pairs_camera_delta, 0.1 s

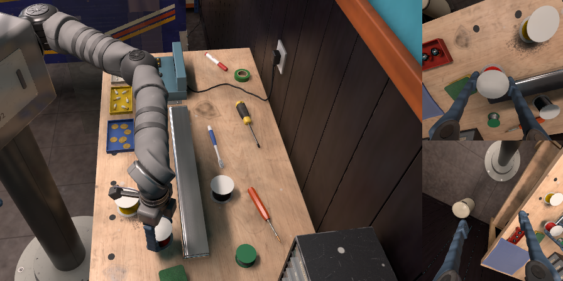R -496 160 775, -3 67 74, 68 -53 51, 124. L -131 233 987, -3 67 74, 30 -70 65, 66. Camera 1857, 3 -67 -74

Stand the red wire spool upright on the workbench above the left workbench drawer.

R: position x=+0 y=+0 z=+0 | L: position x=-1 y=-7 z=-2 rotation rx=+0.0 ry=+0.1 rz=+0.0 grip=-10
